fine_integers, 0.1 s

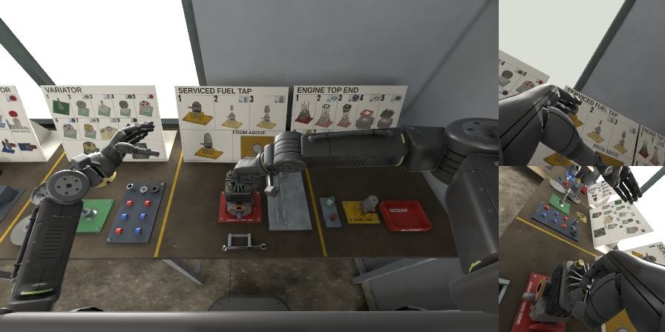R 429 10 185, 0 0 -100, 42 91 0, 0, tips 19 31 90, 15 48 92, 5 37 59, -8 34 54, -17 34 48. L 504 256 298, 38 -90 -22, -92 -35 -17, 81, tips 13 10 103, 18 -89 104, 3 -89 105, -11 -90 102, -24 -88 86. Base. Head 0 53. Camera 127 2 677, 60 0 -80, 0 -100 0
42944,1039,18461,-6671,-30655,-15,0,1895,3052,8959,1549,4781,9227,531,3719,5890,-782,3351,5358,-1730,3369,4788,50424,25626,29831,16216,-12932,14538,8060,1262,1029,10332,1775,-8899,10427,334,-8948,10526,-1057,-9014,10208,-2362,-8787,8574,0,0,0,-14,9209

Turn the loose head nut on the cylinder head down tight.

43082,856,18450,-6688,-30654,-19,647,1555,2579,8976,1459,5213,9256,528,3717,5899,-785,3350,5281,-1709,3370,4793,50442,25517,29843,16221,-12951,14541,8060,1262,1028,10332,1775,-8898,10428,334,-8947,10526,-1057,-9014,10208,-2363,-8786,8575,8,-9,-3,-16,9209
